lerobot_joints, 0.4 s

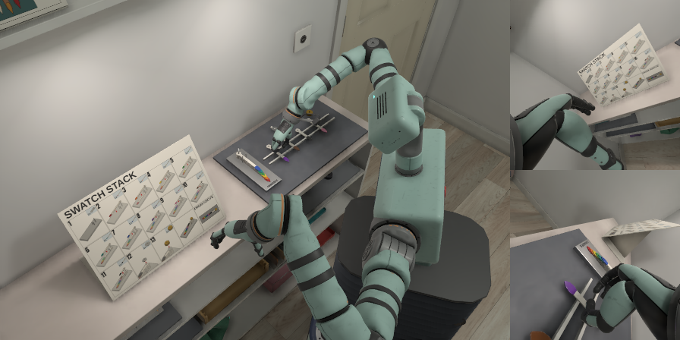R joints 91 92 -90 123 109 -37 -7, 466 -236 46, 5 -3 -100, 50 87 0, 6, tips 15 26 90, 15 53 92, 5 36 62. L joints 26 107 29 114 137 -109 72, 420 356 329, 0 0 -100, -100 0 0, 81, tips 13 10 103, 18 -89 104, 3 -90 105. Torso joints 167. Base. Camera 235 859 1184, 19 -64 -75, -96 -29 0
{"right_j1.pos": 90.7, "right_j2.pos": 92.3, "right_j3.pos": -90.2, "right_j4.pos": 122.8, "right_j5.pos": 108.7, "right_j6.pos": -37.3, "right_j7.pos": -6.8, "right_grip.pos": 7, "right_thumb_x.pos": 15.1, "right_thumb_y.pos": 26.2, "right_thumb_z.pos": 90.4, "right_index_x.pos": 14.7, "right_index_y.pos": 53.0, "right_index_z.pos": 91.7, "right_middle_x.pos": 5.1, "right_middle_y.pos": 36.3, "right_middle_z.pos": 62.1, "left_j1.pos": 26.4, "left_j2.pos": 107.2, "left_j3.pos": 29.2, "left_j4.pos": 113.9, "left_j5.pos": 136.6, "left_j6.pos": -108.6, "left_j7.pos": 72.4, "left_grip.pos": 100, "left_thumb_x.pos": 12.7, "left_thumb_y.pos": 10.3, "left_thumb_z.pos": 103.3, "left_index_x.pos": 17.8, "left_index_y.pos": -89.0, "left_index_z.pos": 104.3, "left_middle_x.pos": 3.5, "left_middle_y.pos": -89.5, "left_middle_z.pos": 105.3, "t1.pos": 166.8, "forward.pos": 0.0, "left.pos": 0.0, "turn_left.pos": 0.0}

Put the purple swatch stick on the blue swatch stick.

{"right_j1.pos": 87.3, "right_j2.pos": 90.0, "right_j3.pos": -91.2, "right_j4.pos": 121.5, "right_j5.pos": 103.5, "right_j6.pos": -33.6, "right_j7.pos": -6.6, "right_grip.pos": 7, "right_thumb_x.pos": 15.2, "right_thumb_y.pos": 26.7, "right_thumb_z.pos": 90.5, "right_index_x.pos": 14.7, "right_index_y.pos": 52.8, "right_index_z.pos": 91.6, "right_middle_x.pos": 5.0, "right_middle_y.pos": 36.3, "right_middle_z.pos": 62.2, "left_j1.pos": 26.4, "left_j2.pos": 107.2, "left_j3.pos": 29.2, "left_j4.pos": 113.9, "left_j5.pos": 136.6, "left_j6.pos": -108.7, "left_j7.pos": 72.5, "left_grip.pos": 100, "left_thumb_x.pos": 12.7, "left_thumb_y.pos": 10.3, "left_thumb_z.pos": 103.3, "left_index_x.pos": 17.8, "left_index_y.pos": -89.0, "left_index_z.pos": 104.3, "left_middle_x.pos": 3.5, "left_middle_y.pos": -89.5, "left_middle_z.pos": 105.3, "t1.pos": 166.7, "forward.pos": -0.1, "left.pos": 0.0, "turn_left.pos": 0.0}
